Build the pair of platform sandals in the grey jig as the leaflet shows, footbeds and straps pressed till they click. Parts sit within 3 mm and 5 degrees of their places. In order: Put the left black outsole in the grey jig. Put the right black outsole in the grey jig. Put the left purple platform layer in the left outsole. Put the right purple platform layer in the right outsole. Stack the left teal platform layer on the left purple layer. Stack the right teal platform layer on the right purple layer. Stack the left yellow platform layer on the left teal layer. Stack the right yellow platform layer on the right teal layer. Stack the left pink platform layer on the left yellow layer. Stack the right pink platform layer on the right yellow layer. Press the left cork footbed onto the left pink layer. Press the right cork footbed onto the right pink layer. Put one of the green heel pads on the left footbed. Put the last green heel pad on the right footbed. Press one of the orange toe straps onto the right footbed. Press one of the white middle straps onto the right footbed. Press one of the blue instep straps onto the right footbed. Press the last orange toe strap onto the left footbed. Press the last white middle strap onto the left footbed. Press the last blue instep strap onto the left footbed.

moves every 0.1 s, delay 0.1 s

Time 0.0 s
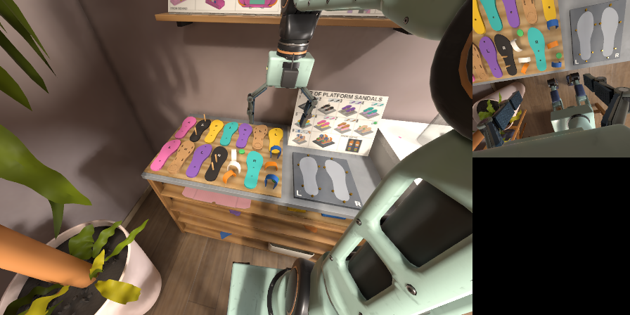C545 R532565357500600500599500489138e541497270

hold
R500498500
R500492500e500492500
R500484500e500483500
R500477500e500478500
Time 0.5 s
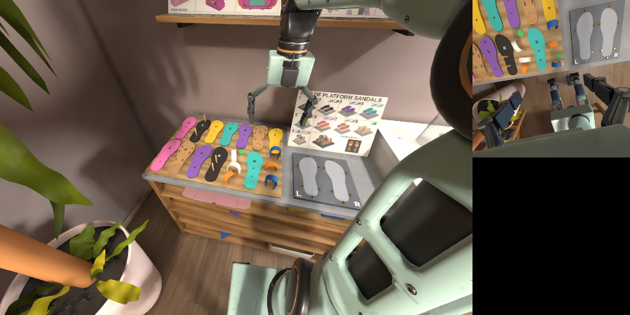C545 R532565357500600500599500489138e541498270

R500473500e500478500
R500476500e500479500
R500478500e500479500
R500480500e500479500
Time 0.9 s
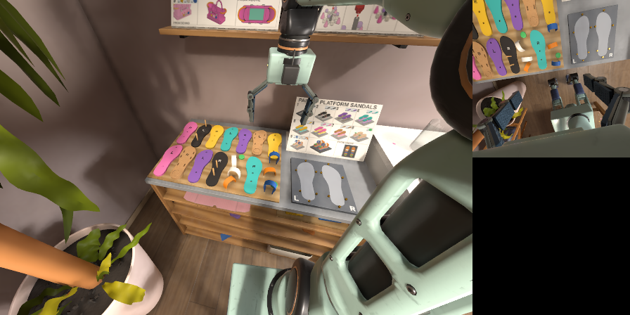C545 R532564357500600500599500489138e541498270

R500479500e500479500
R500480500e500479500
R500483500e500479500
R500488500e500481500
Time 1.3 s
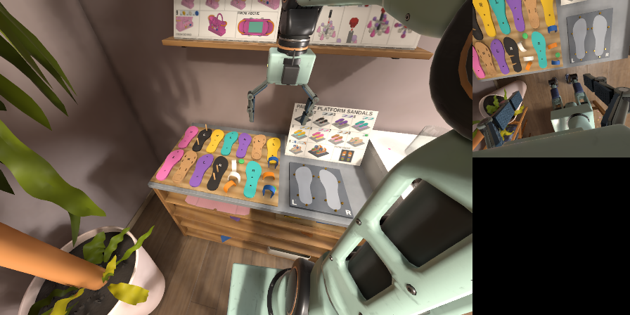C545 R532564357500600500599500489138e541498270

hold
hold
hold
hold
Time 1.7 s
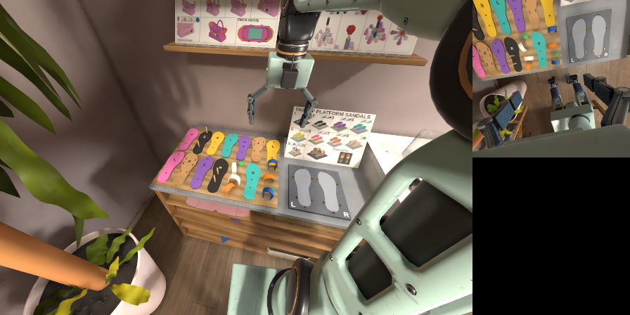C545 R532566357500600499599500489138e541497270

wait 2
B501503499
B502508498
B504514497
B505518496
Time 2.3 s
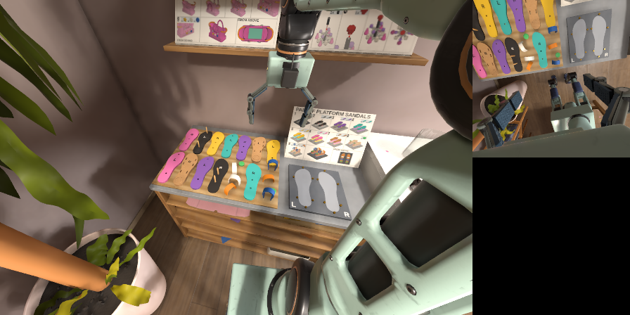C545 R532565357500600500599500489138e540497270

B506522495
B507526494
B508530493
B509532492
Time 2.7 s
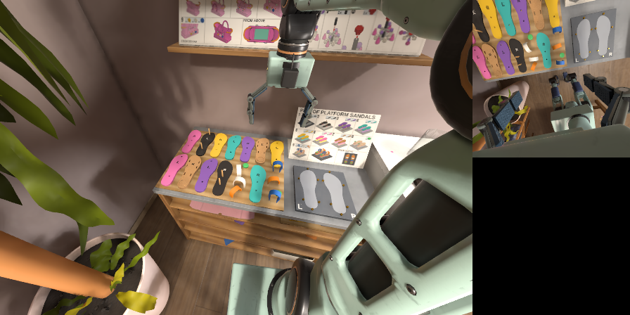C545 R532565357500600500599500489138e540497270

B510534492
B511536491
B511537491
B510538491
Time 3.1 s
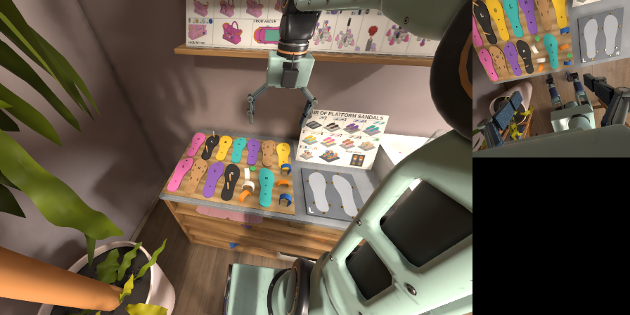C545 R532565357500600500599500489138e541497270

B510537491
B510535492
B509533492
B508531493
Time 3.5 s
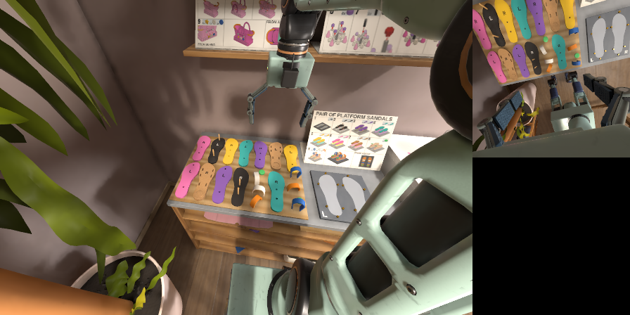C545 R532565357500600500599500489138e541497270

B508527493
B507524494
B505520495
B504515497
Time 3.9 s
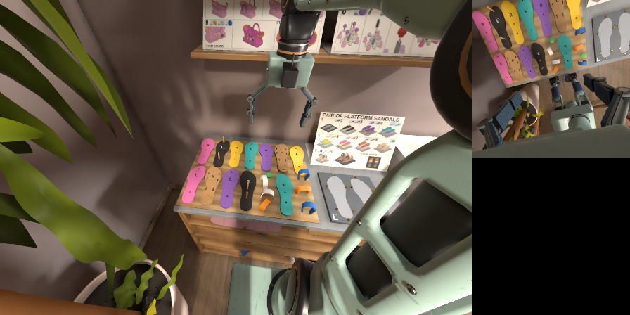C545 R532565357500600499599500489138e541497270

B503510498
B502505499
hold
hold
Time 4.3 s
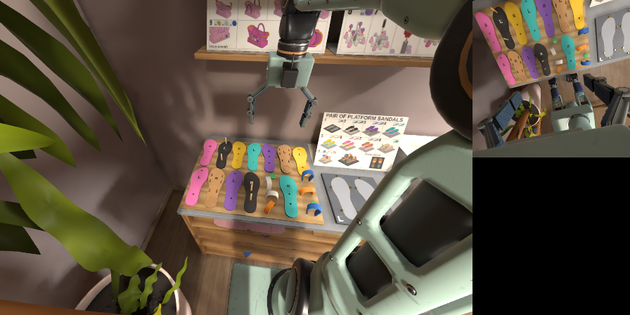C545 R532565357500600499599500489138e541497270

hold
hold
hold
R497509503500500500460
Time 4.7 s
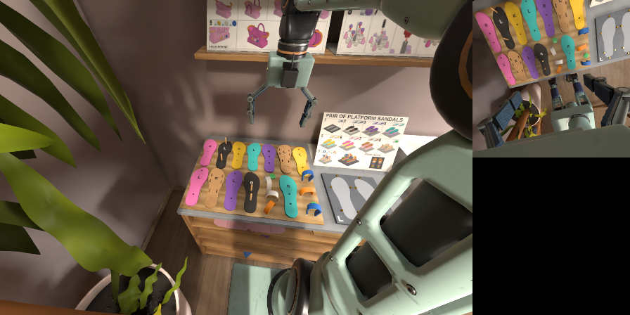C545 R532565357500600500599500489138e541497270

R494520507500500500460
R489534513500500500460
R485542518500500500460
R483547520500500500460
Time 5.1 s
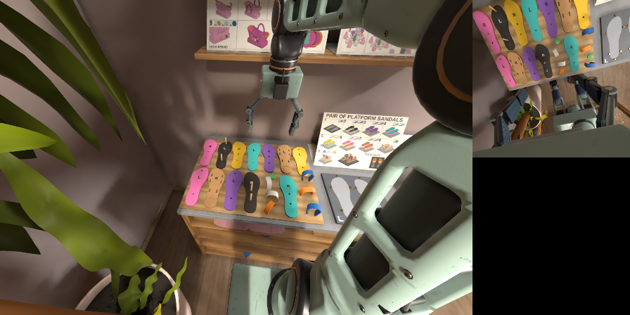C545 R529576361500600499599500489112e541497274

R482548522501500500460
R481547523501500500460
R480545523501500500460
R478545525
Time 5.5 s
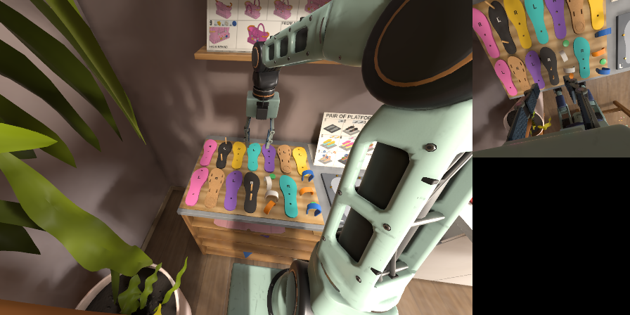C545 R521596370500600499599499489054e543501288

R477544527
R477542529
R476540529
R474539530
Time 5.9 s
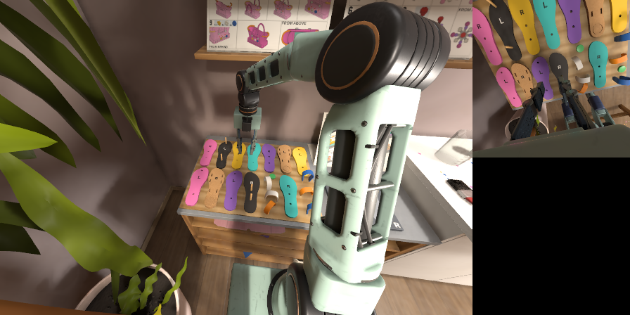C545 R511615382500600499599499489036e542510305

R473537532
R473535534
R472533534
R471531535
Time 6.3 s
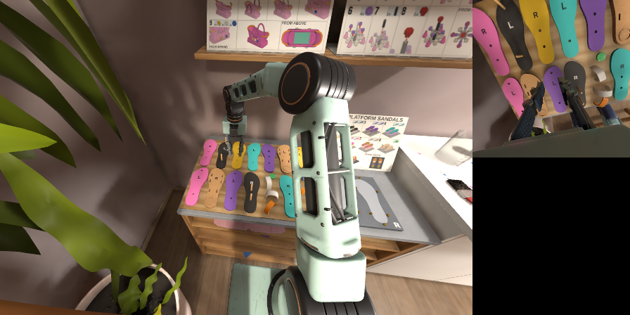C545 R499631395500600499599500489036e536524322

R469528536
R469526537
R471522535
R478515527
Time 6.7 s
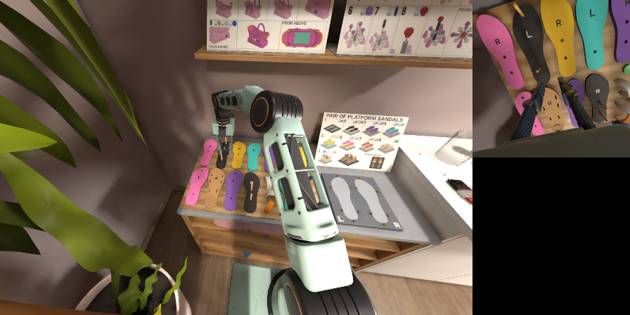C545 R486643410500600499599500488036e525544335

R484509518
R492503510
hold
R500499501
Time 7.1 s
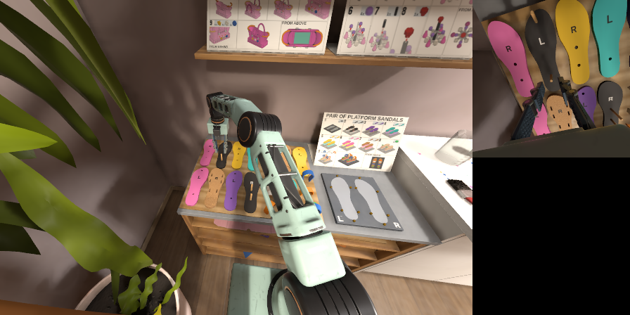C545 R480647417500600499599500488036e518559340

hold
R500501500
R500509500
R500518501
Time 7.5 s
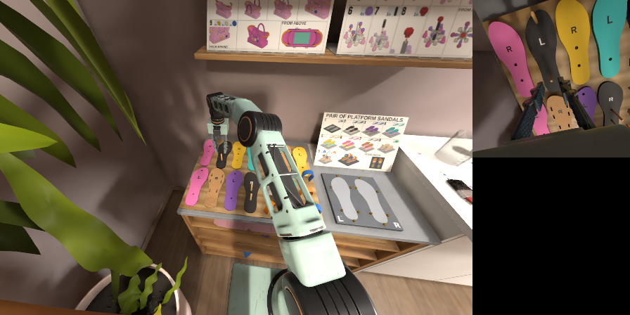C545 R480647417500600500599500488036e518558340

R500527501500500501500
R501529501
R501524500
R500516500
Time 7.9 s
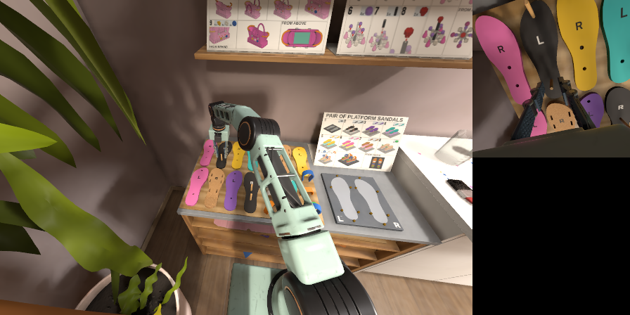C545 R480658417499600500599501488036e518563342

R500508500
hold
hold
R500499500500500500464
hold
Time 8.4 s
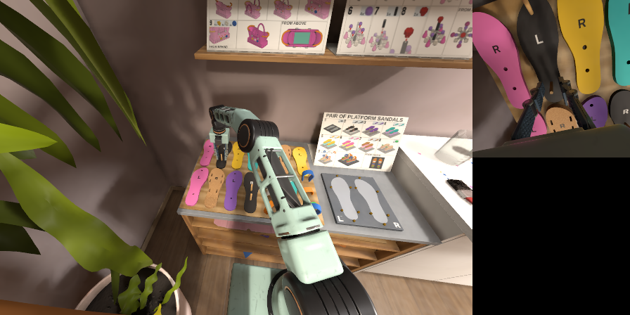C545 R480661418499600500599501488036e518565342

R500500500
hold
hold
hold
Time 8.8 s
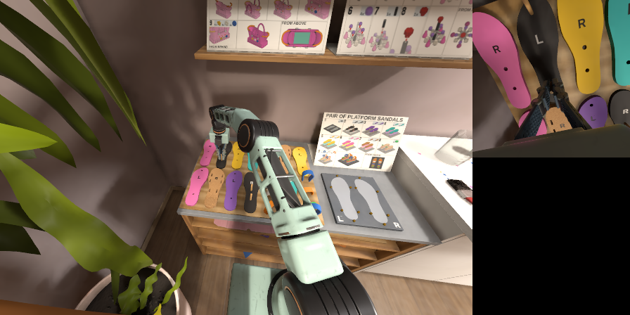C545 R480661418499600500599501488008e518565342

hold
hold
R500498500
R500490500
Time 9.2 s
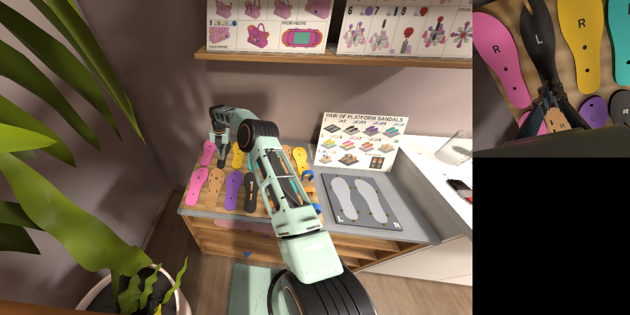C545 R480661418499600500599501488005e518565342

R502480499
R512474495e515473495
R522474489
R535478484
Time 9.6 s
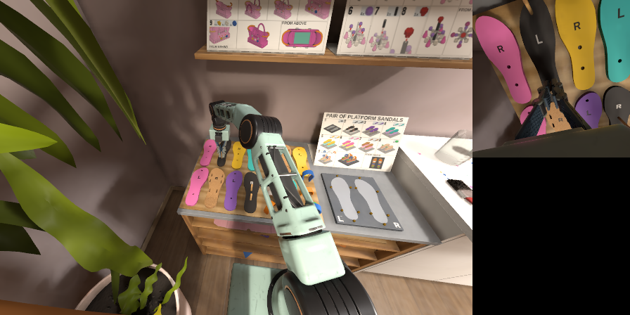C545 R483655417499600500599501488005e520559341

R543486479
R549490477
R549490476
R548490476
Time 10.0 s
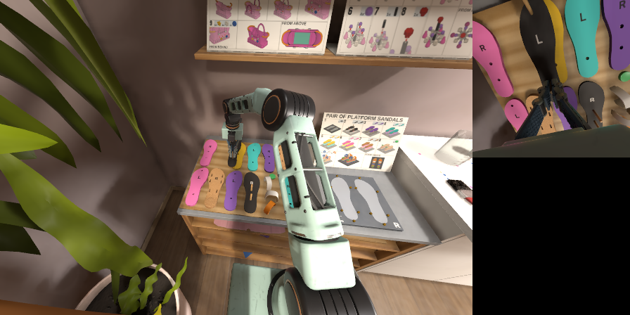C545 R500648408499600500599502488005e534541335

R548491476
R548491476
R547490476e527479479
R547491477
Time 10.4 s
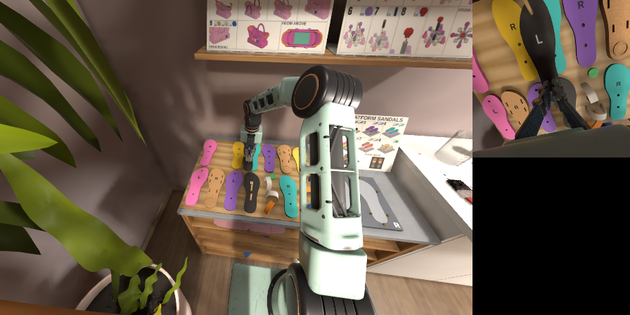C545 R521644398498600500599502489005e546529326

R548493477
R548494476
R548495476
R548495476
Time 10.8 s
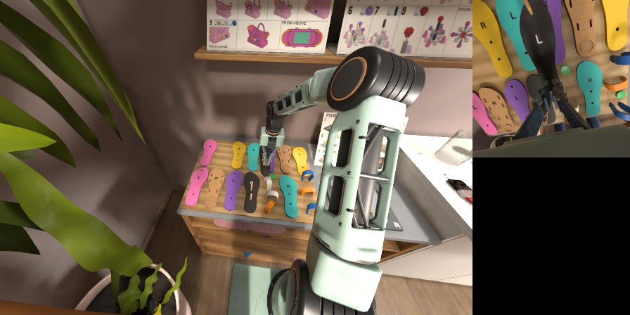C545 R541641388499600500599501489005e556520317

R548495477
R548495476
R549496476
R548496476500501499500
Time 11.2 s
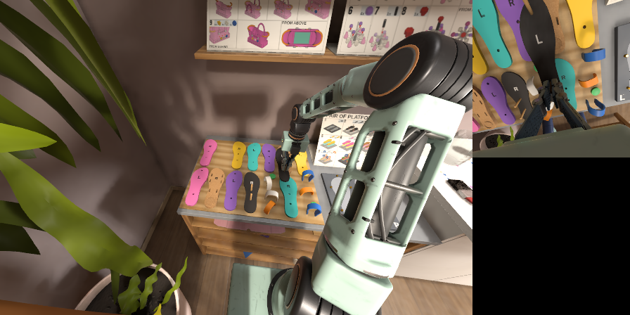C545 R563639377499600500599501489005e565515307

R548497476e518495481
R549497476
R549499476
R549500475
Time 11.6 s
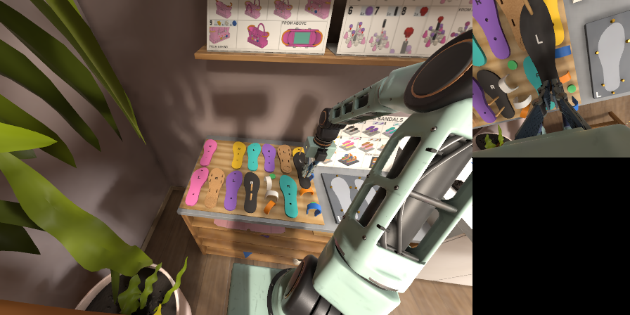C545 R583638367499600500599501488005e572513299

R548501475
R547504477500500499500
R548509477
R544518478
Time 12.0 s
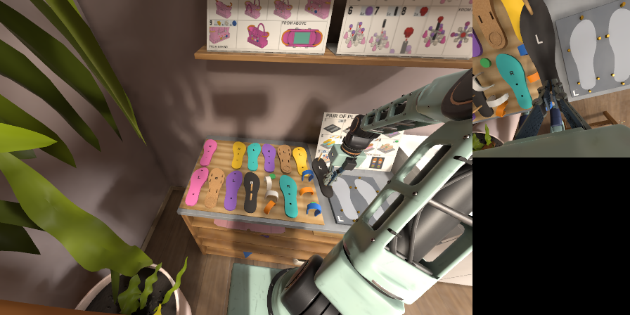C545 R605638357499600500599501488005e580514293

R542525479
R539527480500500499500
R536525482
R528519486
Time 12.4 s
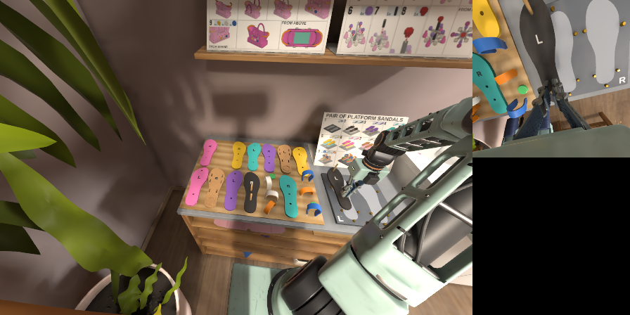C545 R623648348499600500599501488005e590520292

R519512491
R508505496
hold
R500499500
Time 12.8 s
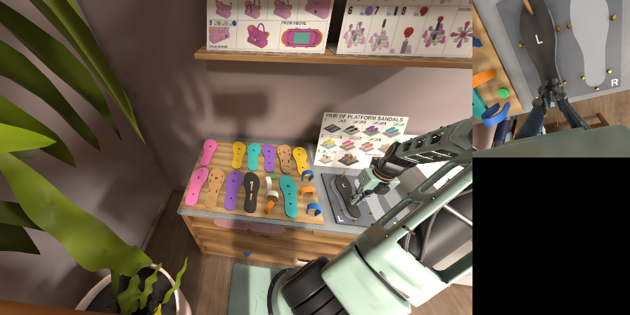C545 R632654344500600500599500488005e596524291

R500499500
R500500500
R499506501
R499511502
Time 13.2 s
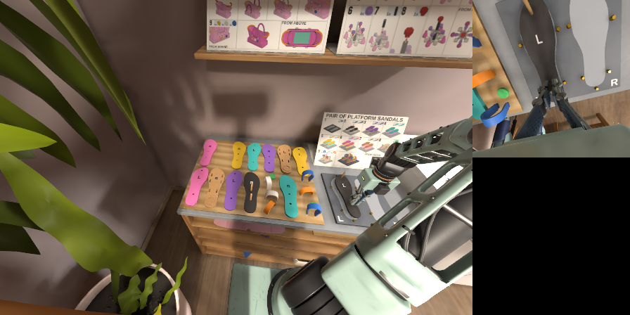C545 R632655344500600500599500488005e596524291

R499513502501499500500e507507501
R500511501
hold
R499501500
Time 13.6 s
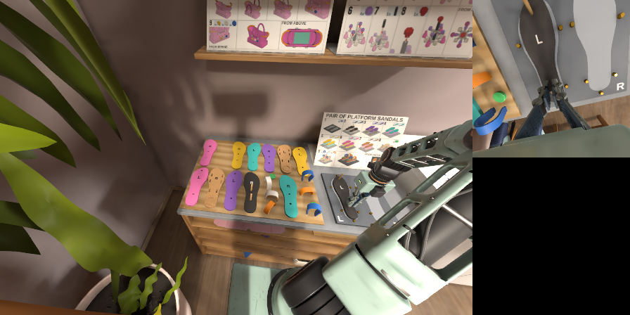C545 R632659344500600501599500489005e598527293

R499501500
hold
R499501500500500500530
hold
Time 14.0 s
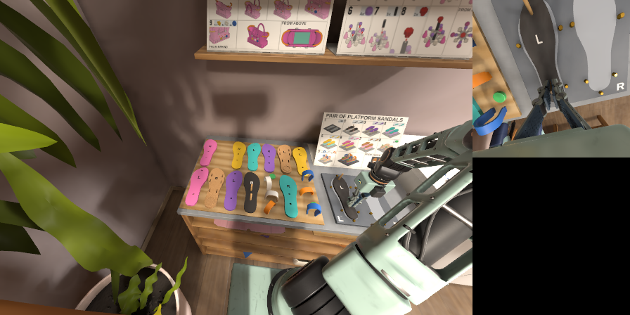C545 R632659344500600501599500489005e598527292

R500501500
hold
hold
hold
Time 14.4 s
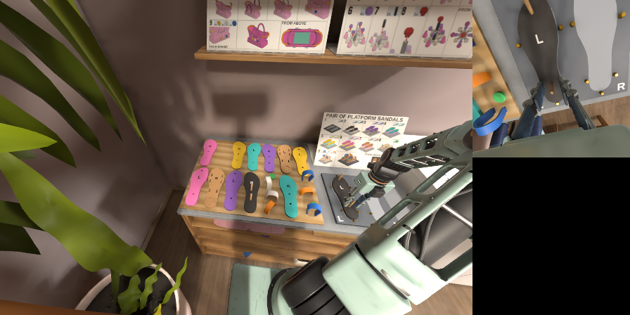C545 R632660344500600501599500489036e598527292

R500498500
R500490500
R498480500
R494469501
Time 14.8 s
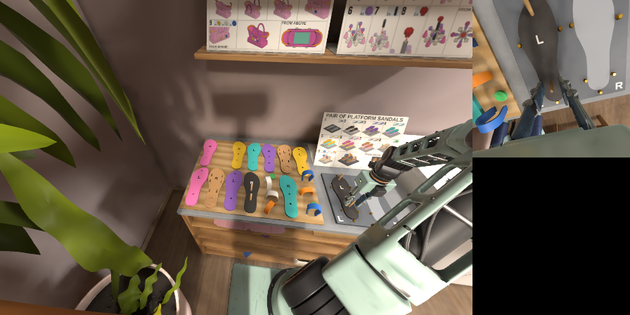C545 R632657344500600501599500489036e597526292

R487466502
R473476502
R459489503
R449497505
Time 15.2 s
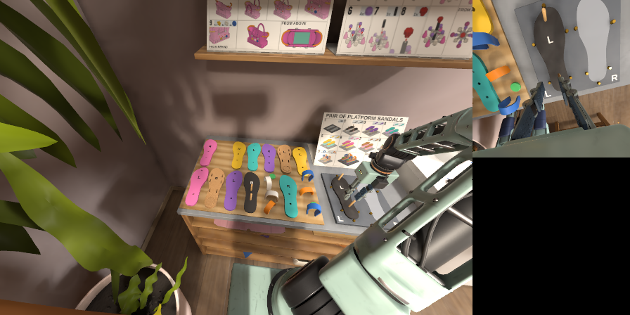C545 R623646345500600501599500489036e590518289

R446500505
R446501505
R446501505
R445501505
